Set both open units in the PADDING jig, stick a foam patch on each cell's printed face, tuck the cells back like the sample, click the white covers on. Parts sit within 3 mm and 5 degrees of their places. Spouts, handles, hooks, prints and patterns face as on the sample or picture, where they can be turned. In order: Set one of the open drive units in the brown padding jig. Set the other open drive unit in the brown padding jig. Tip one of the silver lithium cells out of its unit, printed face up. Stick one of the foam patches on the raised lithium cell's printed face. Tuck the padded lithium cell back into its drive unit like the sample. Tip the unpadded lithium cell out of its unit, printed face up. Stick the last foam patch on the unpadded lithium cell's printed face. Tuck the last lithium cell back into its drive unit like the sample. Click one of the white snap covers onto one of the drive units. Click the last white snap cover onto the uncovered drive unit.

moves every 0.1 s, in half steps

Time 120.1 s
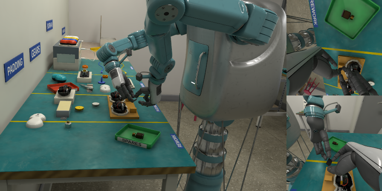C518 R493583501562578509492518402010t515529624i515565626m506544574e495532584 L501582496440545565442419503005t515468625i515439625m506456574e510490417

L489504507e500504500
L491504508e499510504
L496504507e498508499
R500500500 L496504505e499508498
Ri500499499 Le500508500
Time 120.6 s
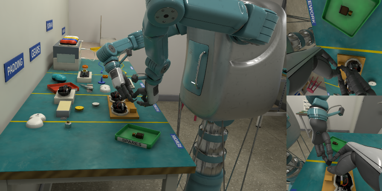C518 R493583501562578509492518402010t515529624i515565626m506544574e495532584 L499583498442546567440420502005t515468625i515439625m506456574e510491417

hold
L500500500
hold
hold
Lt500493499i501505500
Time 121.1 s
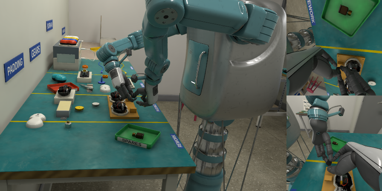C518 R493583501562578509492518402010t515529624i515564625m506544574e495532584 L499583498442546567440420502005t515468625i515439625m506456574e510491417

hold
Ri499501501 Lt500494500
Lt500496500i500505500
Lt500497500i500504500
Lt500496500i501505500
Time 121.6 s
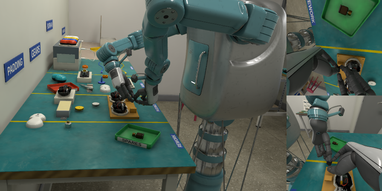C518 R493583501562578509492518402010t515529624i515565626m506544574e495532584 L499583498442546567440420502000t515460624i516446626m506456574e510491417

Lt500498499i501503499
Lt500494498i501507497m500500498
Ri500499499 Lt501490496i501510496m500500497
Lm500500497
Lm500500497
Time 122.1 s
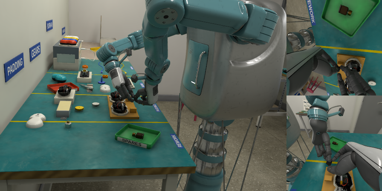C518 R493583501562578509492518402010t515529624i515565625m506544574e495532584 L499583498442546567440420502000t515458624i516447625m506456572e510491417

Lm500500497
Lm500500497
Lm500500497
hold
Lm500500497
hold
Lm500500497
hold
